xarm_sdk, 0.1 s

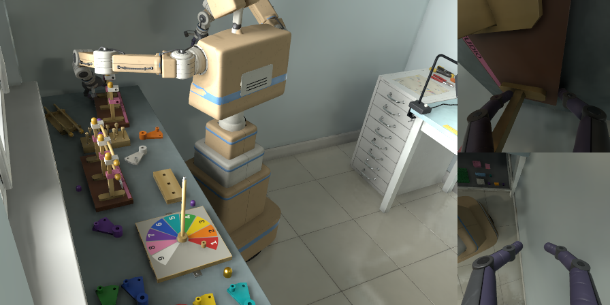R 420 -99 181, 37 -1 -93, 85 -40 34, 35, tips 0 -27 146, 0 25 146. L 531 380 36, 29 -49 -82, 48 82 -32, 74, tips 0 48 146, 0 -43 147. Base. Camera -1153 1243 1051, 55 -59 -58, -68 -72 9
right.set_servo_cartesian([420.4, -99.1, 181.2, 159.8, -8.1, 67.9])
right.set_gripper_position(238)
right.move_thumb(0.0, -26.7, 145.5)
right.move_index(0.0, 25.3, 146.3)
left.set_servo_cartesian([530.9, 379.9, 36.1, -158.7, 28.3, 160.1])
left.set_gripper_position(500)
left.move_thumb(0.0, 48.1, 146.5)
left.move_index(0.0, -42.7, 146.7)
base.move(0.0, 0.0, 0.0)

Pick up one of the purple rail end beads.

right.set_servo_cartesian([420.3, -99.2, 181.3, 159.9, -8.1, 67.9])
right.move_index(0.0, 25.6, 146.4)
left.set_servo_cartesian([525.8, 364.0, 35.7, -158.3, 28.4, 153.4])
left.set_gripper_position(395)
left.move_thumb(0.0, 38.6, 146.0)
left.move_index(0.0, -38.5, 146.4)
base.move(0.1, -0.1, 0.0)
